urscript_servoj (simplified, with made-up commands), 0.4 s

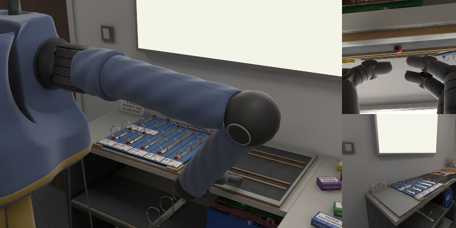R joints 72 97 -141 134 50 -24 -25, 498 -528 831, 91 0 -41, 6 99 13, 23, tips 0 -24 158, 15 22 160, -15 21 160. Torso joints 688. Base. Camera -735 -1113 1599, 77 52 -36, 56 -83 -1
servoj([1.2498, 1.6852, -2.4524, 2.3356, 0.8763, -0.4241, -0.4370])
rq_move(217)
set_thumb([0.000, -0.024, 0.158])
set_index([0.015, 0.022, 0.160])
set_middle([-0.015, 0.021, 0.160])
set_torso([0.688])
set_base([0.000, 0.000, 0.0000])

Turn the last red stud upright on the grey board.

servoj([1.2605, 1.7978, -2.1705, 2.3857, 0.3085, -0.5706, -0.1601])
set_thumb([0.000, -0.024, 0.159])
set_index([0.015, 0.021, 0.160])
set_middle([-0.015, 0.022, 0.160])
set_base([0.000, 0.000, 0.0001])
